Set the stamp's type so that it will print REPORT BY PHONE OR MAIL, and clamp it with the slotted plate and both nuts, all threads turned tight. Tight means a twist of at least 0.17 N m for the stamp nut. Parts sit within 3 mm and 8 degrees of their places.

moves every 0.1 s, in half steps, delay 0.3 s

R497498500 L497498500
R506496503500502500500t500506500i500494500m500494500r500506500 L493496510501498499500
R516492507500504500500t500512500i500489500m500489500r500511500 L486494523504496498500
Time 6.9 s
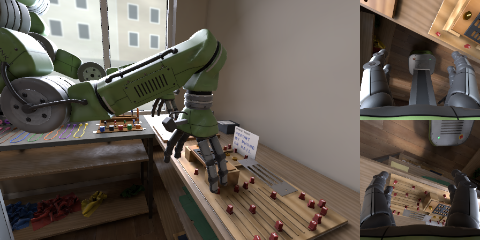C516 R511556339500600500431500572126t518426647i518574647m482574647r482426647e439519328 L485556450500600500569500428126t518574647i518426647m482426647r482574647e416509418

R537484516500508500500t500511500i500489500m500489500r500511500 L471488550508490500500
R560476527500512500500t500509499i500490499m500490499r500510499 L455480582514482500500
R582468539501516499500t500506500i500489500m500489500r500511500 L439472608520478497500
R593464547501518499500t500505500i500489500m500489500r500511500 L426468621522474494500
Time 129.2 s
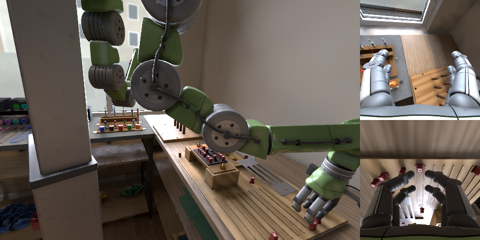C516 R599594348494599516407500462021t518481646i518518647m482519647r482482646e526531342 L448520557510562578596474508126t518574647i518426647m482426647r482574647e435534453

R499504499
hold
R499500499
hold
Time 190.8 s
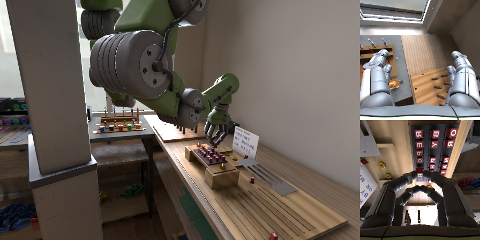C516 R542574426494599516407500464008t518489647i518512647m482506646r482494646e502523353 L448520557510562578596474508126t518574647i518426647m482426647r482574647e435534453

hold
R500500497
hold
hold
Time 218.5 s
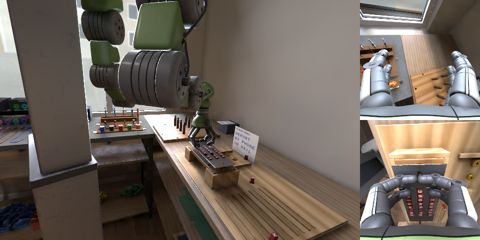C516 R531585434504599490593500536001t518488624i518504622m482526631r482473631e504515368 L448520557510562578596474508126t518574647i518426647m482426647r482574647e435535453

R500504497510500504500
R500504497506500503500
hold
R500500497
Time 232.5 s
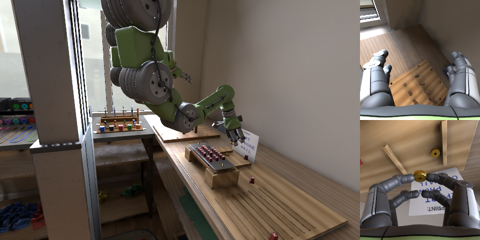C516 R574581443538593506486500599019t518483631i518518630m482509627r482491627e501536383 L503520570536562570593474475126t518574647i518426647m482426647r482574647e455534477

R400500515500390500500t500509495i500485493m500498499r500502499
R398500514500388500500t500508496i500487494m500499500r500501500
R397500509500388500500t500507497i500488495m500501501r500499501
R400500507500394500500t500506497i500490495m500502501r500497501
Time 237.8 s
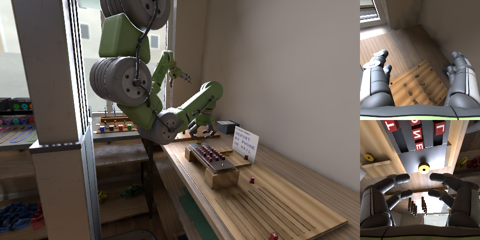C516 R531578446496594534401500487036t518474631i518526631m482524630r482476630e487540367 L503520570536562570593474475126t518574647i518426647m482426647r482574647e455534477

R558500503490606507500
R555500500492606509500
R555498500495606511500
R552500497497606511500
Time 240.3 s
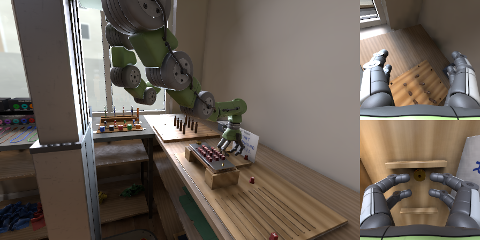C516 R571602449500600500593500536036t518475630i518526631m482525631r482475630e517527394 L503520570536562570593474475126t518574647i518426647m482426647r482574647e455534477

R497504497
hold
hold
hold
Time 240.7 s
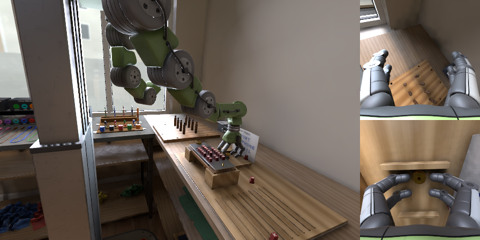C516 R572606448500600500593500536035t518475630i518526631m482525631r482475630e517527395 L503520570536562570593474475126t518574647i518426647m482426647r482574647e455534477

R497500497500498500500t500503500i500497500m500497500r500502500
Rt500508500i500492500m500492500r500508500
Rt500503500i500497500m500497500r500503500
R500500497500502500500t500501499i500496498m500496498r500504498
Rt500504498i500491496m500491496r500509496
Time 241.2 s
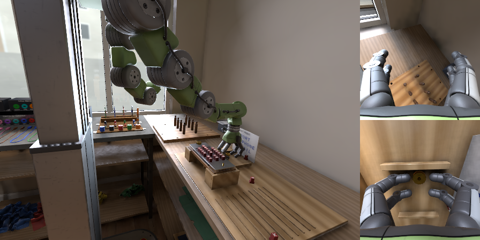C516 R571606449501600500593499536032t518476630i518524631m482524631r482475630e517527395 L503520570536562570593474475126t518574647i518426647m482426647r482574647e455534477

Rt500508496i500486493m500486493r500513493
R500496497t500508497i500488495m500489495r500511495
R499492499t500509496i500488495m500492497r500508497
R499478499t500510496i500487495m500496500r500504500
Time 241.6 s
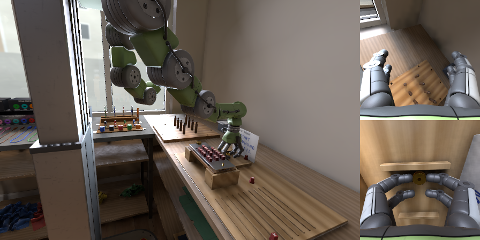C516 R571606448500600500593500536021t518481629i518517629m482516628r482484628e517527395 L503520570536562570593474475126t518574647i518426647m482426647r482574647e455535477

R497462494t500511496i500486494m500496500r500504501
R493434482500496500500i500485493
R489408465500490500500
R480402437500484500500
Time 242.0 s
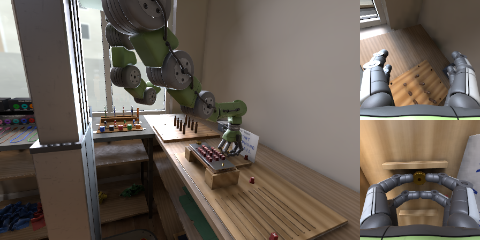C516 R572603449501600500593499536019t518482630i518517630m482506625r482493624e517527395 L503520570536562570593474475126t518574647i518426647m482426647r482574647e455535477

R472412407499476501500t500509496i500486494m500499500r500501500
R465442383499470501500t500508496i500488494m500500501r500499500
R462470375499466501500t500507497i500489495m500501501r500498501
R459490369497466503500t501506497i500491496m500502501r500497501e445528425
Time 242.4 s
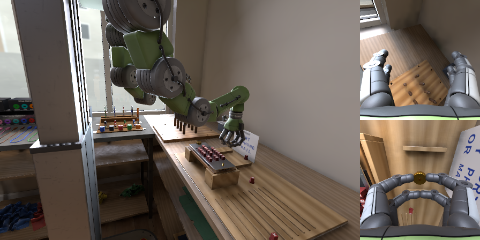C516 R569585439501600501590498544019t518483631i518518630m482507626r482493626e512532388 L503520570536562570593474475126t518574647i518426647m482426647r482574647e455534477

R460498371496466502500t501505497i500492496m500503501r500497501e443524432
R462502375496466502500m500503501r500497501
R465504386496468502500r500499501
R471502409497476503500t499507497i500489495m500498499r500502500
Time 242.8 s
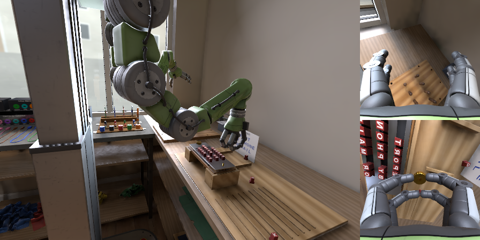C516 R561579413501600502577498564019t518483631i518518631m482508627r482491627e501539372 L503520570536562570593474475126t518574647i518426647m482426647r482574647e455534477

R480502437499484501500t499509495i500486493m500495497r500506497e467490474 Le501502501
R489508465t500510495i500485492m500494497r500506497
R497512486497496500500t500509495m500496498
R500512497t500508496i500487494m500499500r500501500
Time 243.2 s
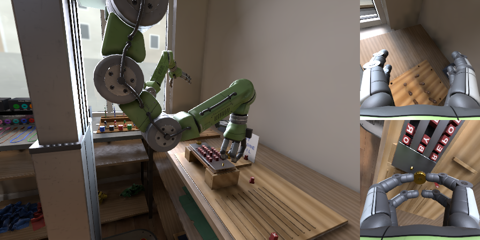C516 R554579391501600501562499578019t518483631i518518631m482509627r482490627e489541360 L503520570536562570593474475126t518574647i518426647m482426647r482574647e455534476

R499510499i500488494m500500501r500499500
R498508496t500507497i500489495m500501501r500499501
Rt500506497i500490496m500502501r500498501
R499500499i500491496m500503501r500498501
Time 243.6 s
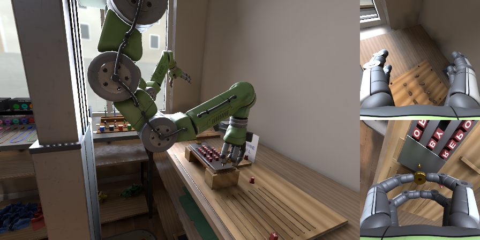C516 R553581389500600500560500580019t518483631i518518631m482506626r482493626e486541358 L503520570536562570593474475126t518574647i518426647m482426647r482574647e455534477

Rt500505497i500492496m500503501r500497501
R499500499
Ri500490495m500501500r500499500
Rt501508496i500488494m500497498r500503498
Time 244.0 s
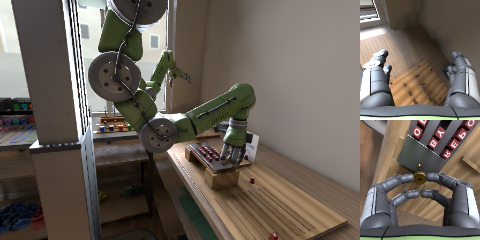C516 R553582388501600500560500580019t518483631i518518631m482509627r482491627e486541358 L503520570536562570593474475126t518574647i518426647m482426647r482574647e455534476

Rt501509495i500486492m500494497r500506497
Rt500510495i500484492m500494497r500506497
hold
Rt500509496i500486493m500498500r500502500
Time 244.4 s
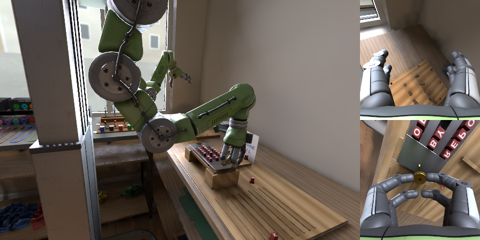C516 R554582388500600500560500580019t518483631i518518631m482509627r482490627e486541358 L503520570536562570593474475126t518574647i518426647m482426647r482574647e455534476

Rt500508496i500487494m500499500r500501500
Rt500507496i500489494m500501500r500499500
Rt500506497i500490496m500502501r500498501
Rt500505497i500492496m500504501r500497501
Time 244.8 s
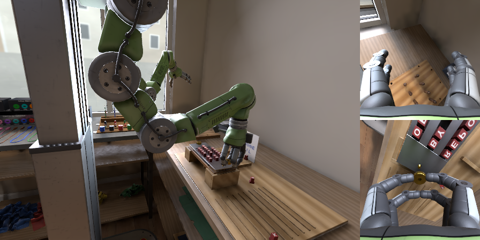C516 R553582388500600500560500580019t518483631i518518631m482506626r482493626e486541358 L503520570536562570593474475126t518574647i518426647m482426647r482574647e455534476

R497500500m500503502r500497502
hold
Rt500506497i500490495m500499500r500501500
Rt500508496i500488494m500496498r500503498
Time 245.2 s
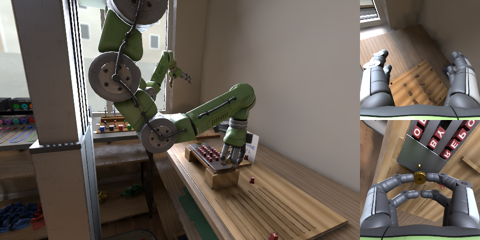C516 R553582388500600500560500580019t518483631i518518631m482509627r482491627e486541358 L503520570536562570593474475126t518574647i518426647m482426647r482574647e455534476

Ri500487493r500504497
R497498500r500503498
R490498504i500488494m500499499r500501500
R485500507t500507497i500489495m500501500r500500501
R483502509r500499501
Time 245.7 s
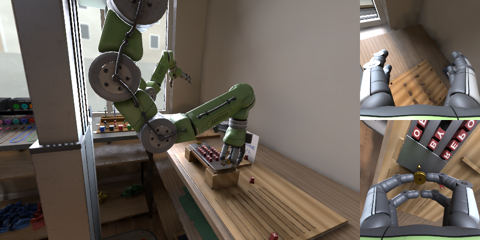C516 R553582389500600500560500580019t518483631i518518631m482507627r482492626e486541358 L503520570536562570593474475126t518574647i518426647m482426647r482574647e455534476

R486504506t500506497i500490495m500501501
R492504503m500501501r500498501
R497504500i500491496m500502501
R499504499t500505497
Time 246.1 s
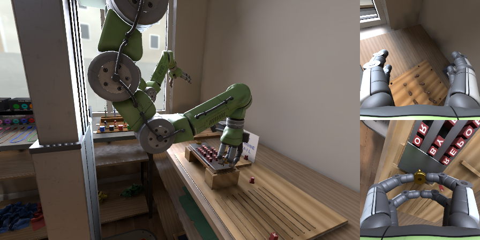C516 R551582390501600500560500580019t518483631i518518631m482508626r482492627e484542357 L503520570536562570593474475126t518574647i518426647m482426647r482574647e455534476

R500506497
R500506497t500506497i500490495m500499499
R499504499t500507496i500488494m500497498r500502498
Rt501508496i500487493m500496498r500503498
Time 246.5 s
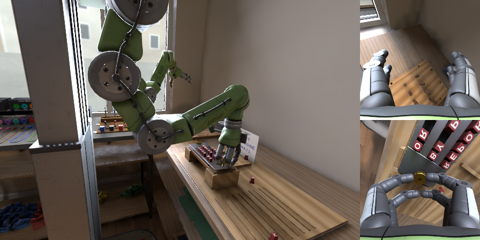C516 R550584391500600500560500580019t518482631i518518631m482509627r482491627e483542357 L503520570536562570593474475126t518574647i518426647m482426647r482574647e455534476

Rr500503498
Rt500509496
Rt500508496
R500502497i500488494m500500501
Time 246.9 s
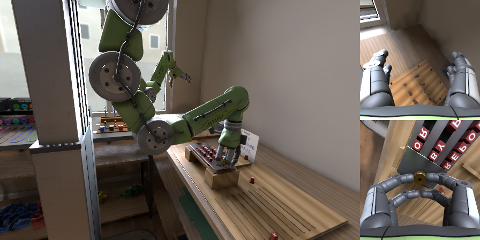C516 R550585391500600500560500580019t518482631i518517630m482507626r482492626e483542357 L503520570536562570593474475126t518574647i518426647m482426647r482574647e455534476

R501504496500502500500i500489495m500501501r500500501
R501504496500510500500t500507497r500499501
R497504494500524500500t499506497i500490495m500502500
R494502494500546500500i500491496m500502501r500498501
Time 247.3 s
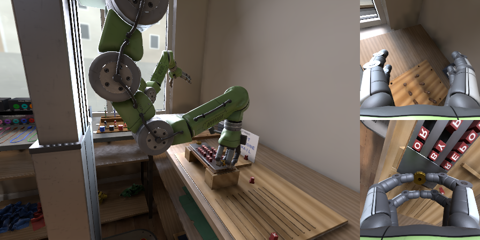C516 R550585391500600500560500580019t519482631i518517630m482507626r482492626e483543357 L503520570536562570593474475126t518574647i518426647m482426647r482574647e455534476

R491500492500568500500
R488500492503582500500
R487500493503586500500i500490495
R487500493500586500500i500489495m500499499r500501499
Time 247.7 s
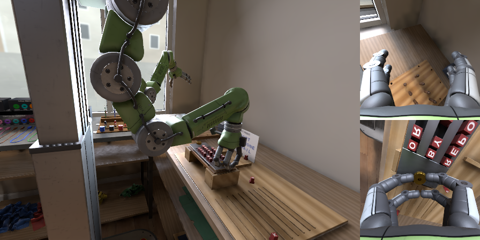C516 R550586390500600500574500567019t518482631i518517630m482508627r482491627e483543357 L503520570536562570593474475126t518574647i518426647m482426647r482574647e455534477

R484498496499586501500t501507497m500498499r500502499
R486498497500568500500i500488494
R493500499501534501500t500508496m500498499r500502499
Rt500507497
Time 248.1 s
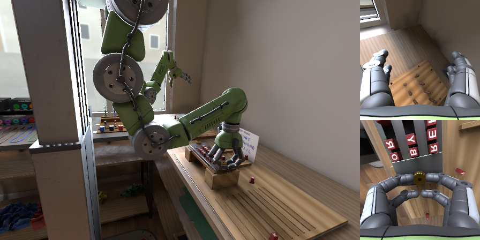C516 R547586389500600500599500512019t518483631i518518631m482509627r482490627e481545356 L503520570536562570593474475126t518574647i518426647m482426647r482574647e455534477

R497500497500500500500t500506497i500489495m500501500r500499500
Ri500490495
Rt500505497m500502501r500498501
Rt500503499i500495498m500500501r500500501
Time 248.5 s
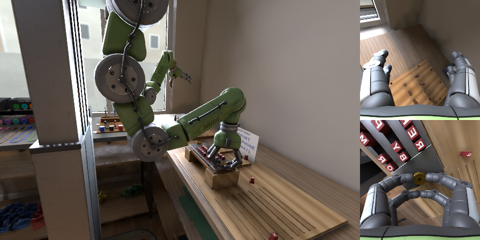C516 R546586389500600500598500481019t518483631i518518631m482507626r482492626e481546356 L503520570536562570593474475126t518574647i518426647m482426647r482574647e455534476

R499500499500498500500t500500501i500499500m500499500r500501500
Rt500499500i500501500m500500499r500500499
Rt500498500i500501500m500501499r500499499
Rt500498499i500502500m500503500r500497500
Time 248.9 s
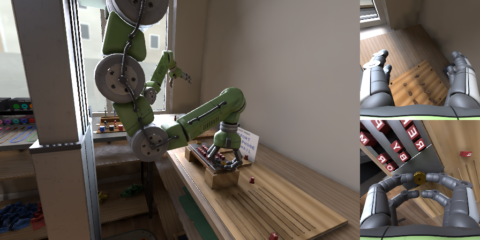C516 R546586389500600500598500481020t519483631i518518631m482508627r482491627e480546356 L503520570536562570593474475126t518574647i518426647m482426647r482574647e455534476

R500498497t500497499i500502499m500503500r500497500
R500494497t500493500i500508499m500512502r500488502
R499488499i500507500m500514503r500487503
R499480499t500496500i500504500m500512503r500489503
R499470499t500499500i500499500m500507502r500493502
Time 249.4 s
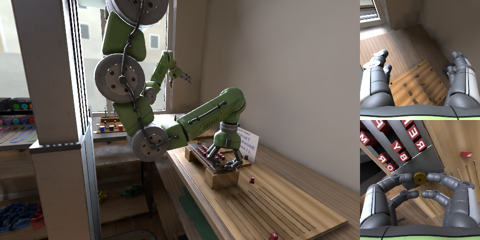C516 R546586389500600500598500482025t519480631i518521631m482510627r482489627e480546356 L503520570536562570593474475126t518574647i518426647m482426647r482574647e455534476

R500468497i500499500
R499476499500502500500m500502501
R499486499
hold
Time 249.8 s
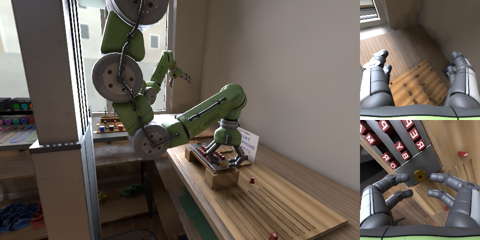C516 R546583389500600500598500482037t519474631i518527631m482523630r482477630e481545356 L503520570536562570593474475126t518574647i518426647m482426647r482574647e455534476

R500498497
hold
hold
Rt500499502i500502502m500502502r500498503
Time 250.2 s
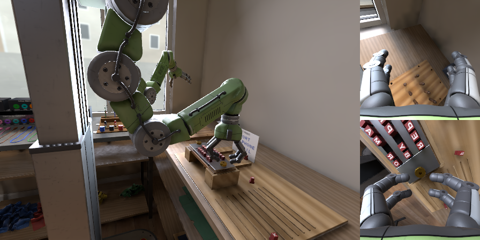C516 R546578389500600500598500481036t519474631i518526631m482525631r482475630e482543356 L503520570536562570593474475126t518574647i518426647m482426647r482574647e455534476

Rt500489510i500512510m500512510r500488511
Rt500476515i500529516m500530516r500470516
Rt500461513i500536514m500537514r500463514
Rt500464505i500531506m500531506r500469506
Ri500521500m500521500r500479500
